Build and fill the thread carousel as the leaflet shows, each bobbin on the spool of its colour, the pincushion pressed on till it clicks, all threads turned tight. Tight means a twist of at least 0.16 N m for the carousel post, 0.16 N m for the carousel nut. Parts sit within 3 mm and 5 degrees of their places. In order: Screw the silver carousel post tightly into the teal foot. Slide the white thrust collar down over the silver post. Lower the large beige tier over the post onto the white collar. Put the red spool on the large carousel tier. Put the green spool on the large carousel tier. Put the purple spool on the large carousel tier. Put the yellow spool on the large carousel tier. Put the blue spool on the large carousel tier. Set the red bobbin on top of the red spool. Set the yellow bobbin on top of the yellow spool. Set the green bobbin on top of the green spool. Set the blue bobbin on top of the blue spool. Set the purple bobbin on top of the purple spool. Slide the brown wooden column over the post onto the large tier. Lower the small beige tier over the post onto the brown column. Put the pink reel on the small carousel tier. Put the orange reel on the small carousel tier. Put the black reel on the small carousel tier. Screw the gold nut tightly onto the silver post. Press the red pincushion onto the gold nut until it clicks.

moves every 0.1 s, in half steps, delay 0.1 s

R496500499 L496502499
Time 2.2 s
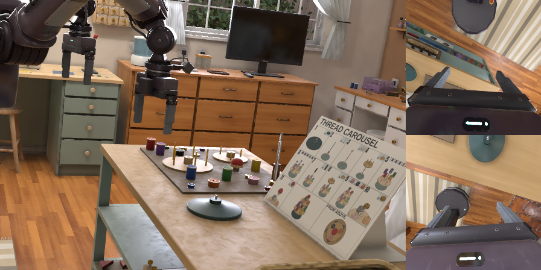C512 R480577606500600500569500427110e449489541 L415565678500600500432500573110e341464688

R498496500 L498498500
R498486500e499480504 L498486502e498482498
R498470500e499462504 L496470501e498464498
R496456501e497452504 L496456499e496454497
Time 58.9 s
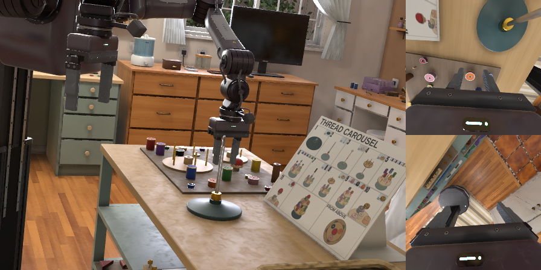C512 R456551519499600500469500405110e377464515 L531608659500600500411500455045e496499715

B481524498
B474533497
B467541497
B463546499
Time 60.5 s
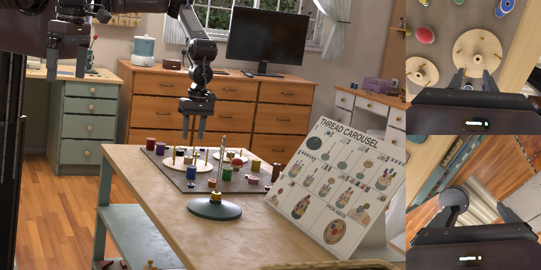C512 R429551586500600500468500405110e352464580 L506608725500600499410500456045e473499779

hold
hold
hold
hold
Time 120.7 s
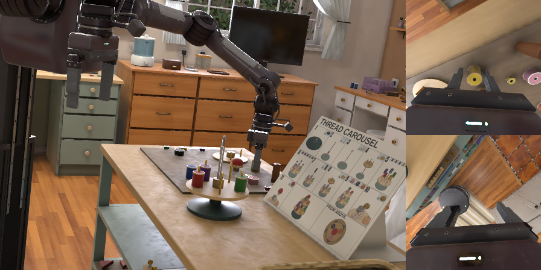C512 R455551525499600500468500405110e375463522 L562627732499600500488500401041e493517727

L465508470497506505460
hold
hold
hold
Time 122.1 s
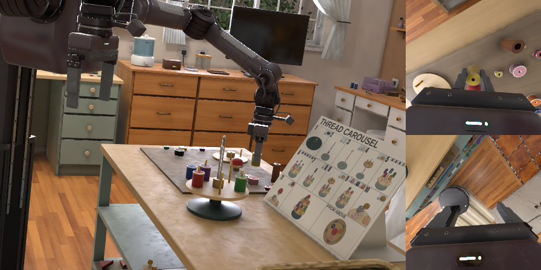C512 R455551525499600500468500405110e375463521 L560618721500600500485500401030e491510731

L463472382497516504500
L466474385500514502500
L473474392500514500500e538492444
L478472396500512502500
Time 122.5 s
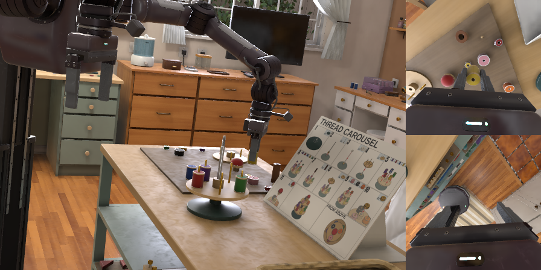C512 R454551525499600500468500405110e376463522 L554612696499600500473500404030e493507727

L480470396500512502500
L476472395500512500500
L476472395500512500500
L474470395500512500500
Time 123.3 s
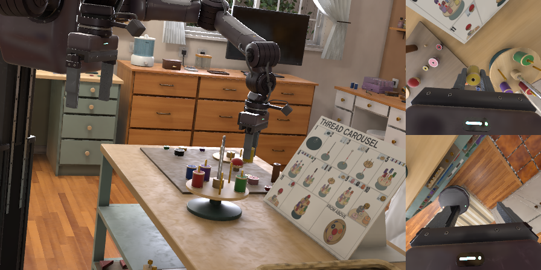C512 R454551525499600500468500405110e376463522 L546599650499600500456499410030e503503704

L474476395500514500500e515490407
R489498492 L470480396500514498500e509486406
L463486403500512500500e503488413
L452492413500512500500
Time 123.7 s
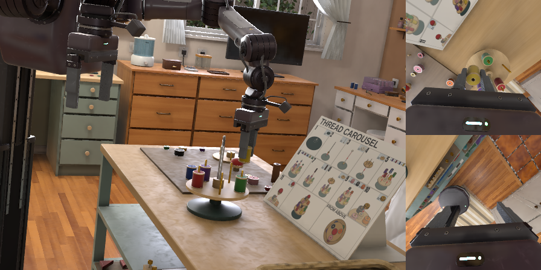C512 R455551525499600500468500405110e376463522 L541594628499600500447500415030e505498686

L446500422500510500500
L449506441500508500500
L456506456500508500500
L467504473
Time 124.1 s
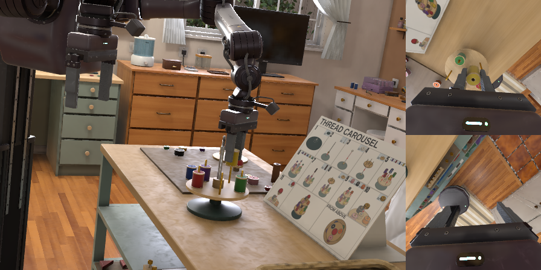C512 R454551525499600500468500405110e376463522 L531593612499600500441500420030e504499676

L478504485500502500500
hold
hold
hold
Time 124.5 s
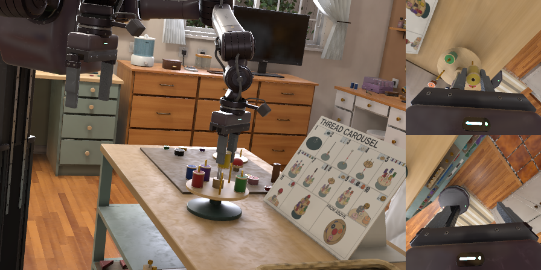C512 R454551525499600500468500405110e376463522 L528594610499600500439499421030e504499674

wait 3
L494504499
L494508501
L496512501
L496518501
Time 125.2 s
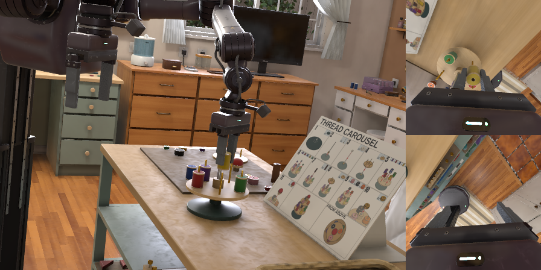C512 R454551525499600500468500405110e376463522 L528595610499600500439499421030e504500674

L496526501
L496536501
L494546499
L494552499
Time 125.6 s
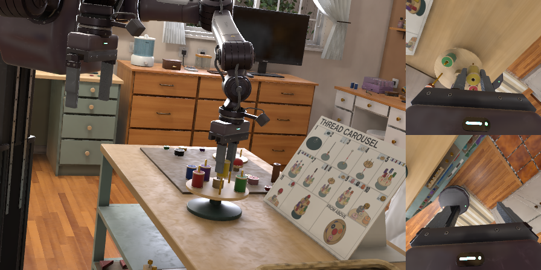C512 R454551525499600500468500405110e376463522 L528603610499600500439499421030e504504673

L496550499
L496542499500500500511
L494528499
L494514499
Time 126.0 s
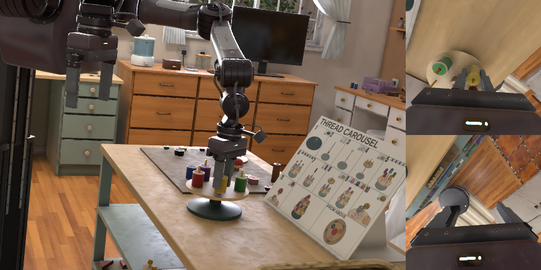C512 R454551525499600500468500405110e376463522 L528611610499600500439499421030e504509672

L494508499
hold
hold
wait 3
L496488501
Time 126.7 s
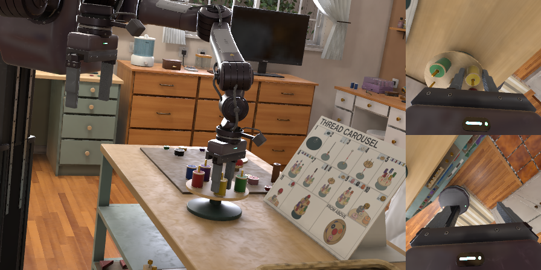C512 R454551525499600500468500405110e376463522 L528612610499600500439499421041e504510671

L496472501500500500507
L497454504
L504442511500502500500
L518442524500508500500
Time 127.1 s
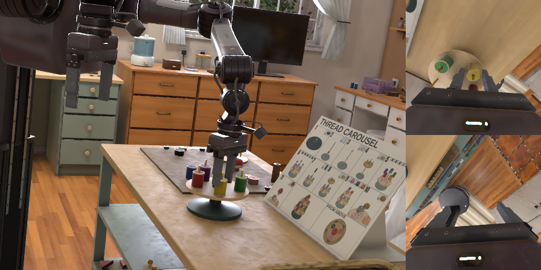C512 R454551525499600500468500405110e376463522 L529605611499600500439499421041e505504675

L531452539502512500500
L545470558502516500500
L553488572502520500500e501484537
L539498579500522500500
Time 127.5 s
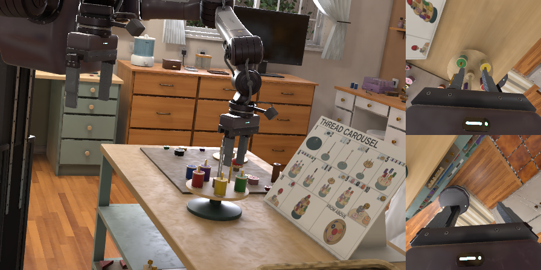C512 R454551525499600500468500405110e376463522 L537596621499600500431499428047e505498683

L520500582500522500500
L487504585502522500500
L461506584500522500500
L444514585500522500500
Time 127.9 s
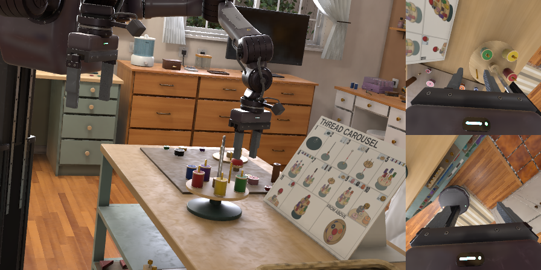C512 R455551525499600500468500405110e376463522 L540596639499600500419499441048e503495700

L438522583502522500500
L437532581502522500500
L437538579502520502500
L435542579502520502500e469532571
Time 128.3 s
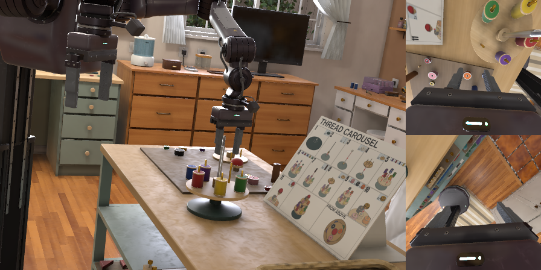C512 R454551525499600500468500405110e376463522 L528601658500600500411500455048e497497718

L435542579500522500500e460546578
L437542577500520500500e455544572
L442538574500518500500e452536564
L451532561500516500500e457530552
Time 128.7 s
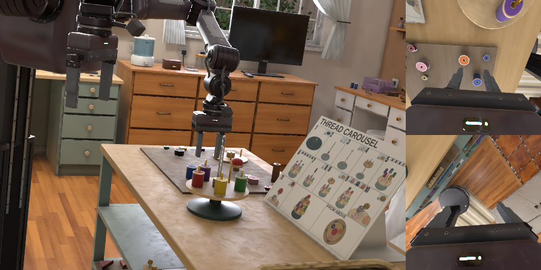C512 R454551525499600500468500405110e376463522 L515610675499600500405499470048e487505736

L460526547502512500500e466520536
L474518529502508500500
L485508513
L491504504500502500500
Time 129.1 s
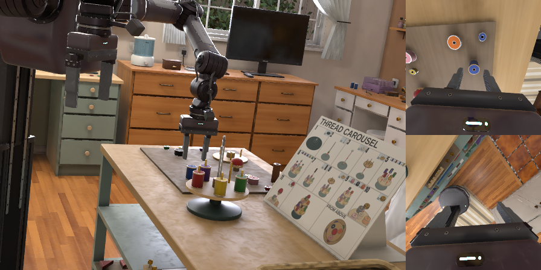C512 R454551525499600500468500405110e376463522 L508615685500600500403500478048e480508742

hold
hold
L496500499
hold
hold
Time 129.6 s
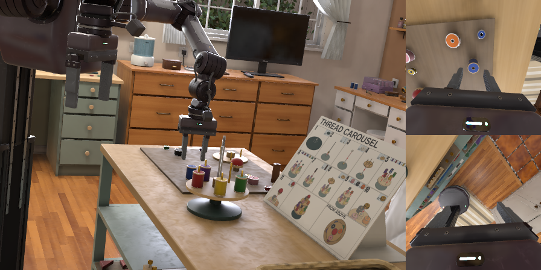C512 R454551525499600500468500405110e376463522 L508615685500600500402500478048e480508743

L496508497
L496520497
L496534499
L496542499
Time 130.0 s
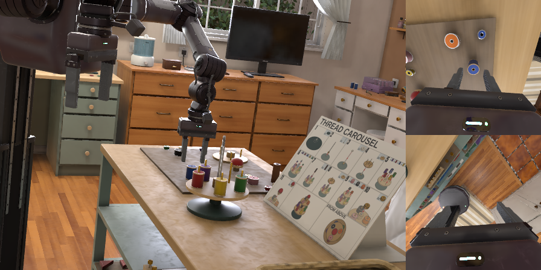C512 R454551525499600500468500405110e376463522 L508619685499600500402500478048e481509741

L496544499
L496538497500500500460e516520483
L496526497500500500460e511518488
L494514499500500500460e508512489
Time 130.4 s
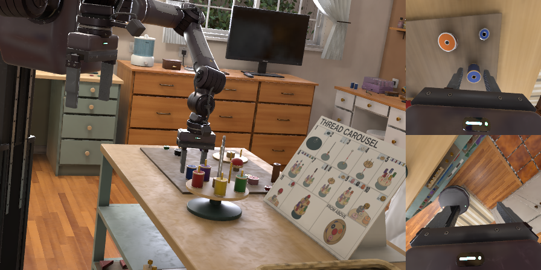C512 R454551525499600500468500405110e376463522 L508627685499600500402499478048e483513739

Le506506493
L496502499500500500462
hold
hold
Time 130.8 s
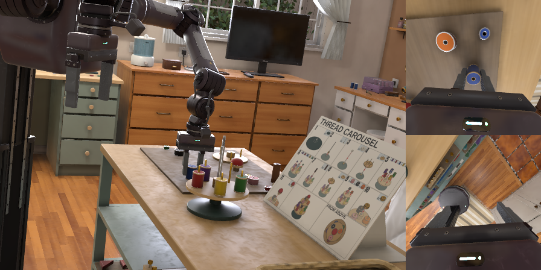C512 R454551525499600500468500405110e376463522 L508628685499600500402499478031e483513739

R491500492 L496500497
hold
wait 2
L497490495
L500478492
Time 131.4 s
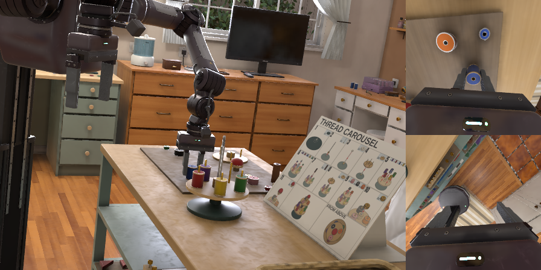C512 R454551525499600500468500405110e376463522 L508627685499600500402499478031e483513739

L508466479
L515458464
L526448444502500500500
L535444429
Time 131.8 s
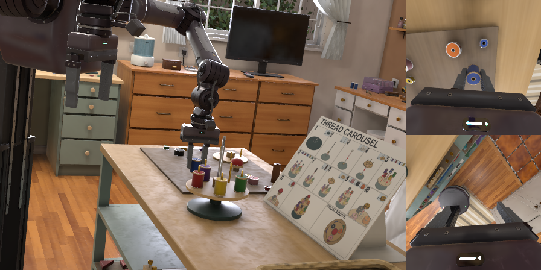C512 R454551525499600500468500405110e376463522 L512617678499600500402499478031e487511736

L541444419
L544444415
Re545478507 L544444415e546478424
L542446415e541478419
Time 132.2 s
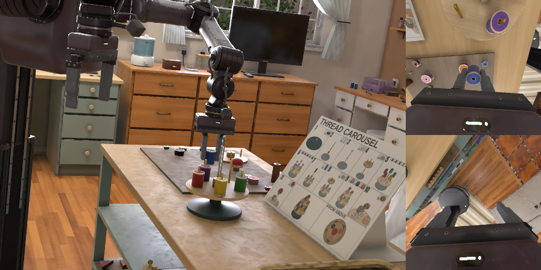C512 R455551525499600500468500405110e376463522 L523605660499600500402499478031e497506721

L541452417e537472418
Re548472506 L539458420e529468416
L532470433e521476425
L522482449e513490444
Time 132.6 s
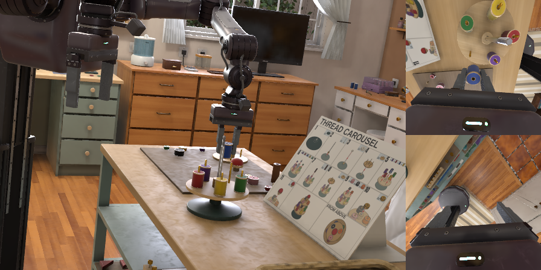C512 R454551525499600500468500405110e376463522 L532596643499600501402499478031e503500704

L515488466e508490459
L506498483e504490470
L499500494e503500486
Le502504488
